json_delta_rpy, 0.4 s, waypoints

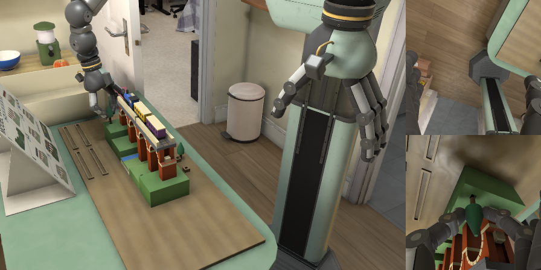R 393 -505 118, -9 23 -97, -98 -18 5, 16, tips 0 -17 144, 23 85 142, 0 17 146, -23 82 144. L 563 252 444, 0 0 -100, 0 -100 0, 126, tips 0 76 145, 23 -74 147, 0 -74 147, -23 -74 147. Base. Camera 1055 432 729, -66 -54 -53, -65 76 2

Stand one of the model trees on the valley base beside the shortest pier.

{"right": {"position": {"x": -1.5, "y": -0.3, "z": -7.2}, "rotation": {"roll": -0.1, "pitch": 0.0, "yaw": 0.0}, "grip": 0.01, "thumb": {"thumb_x": 0.0, "thumb_y": 16.9, "thumb_z": -7.4}, "index": {"index_x": 0.0, "index_y": -0.1, "index_z": 0.1}, "middle": {"middle_x": 0.0, "middle_y": -26.3, "middle_z": -12.3}, "ring": {"ring_x": 0.0, "ring_y": -0.3, "ring_z": 0.2}}, "left": {"position": {"x": -0.3, "y": 0.1, "z": 0.1}, "rotation": {"roll": -0.1, "pitch": 0.0, "yaw": 0.0}}, "base": {"forward": 0.2, "left": -0.1, "turn_left": 0.0}}
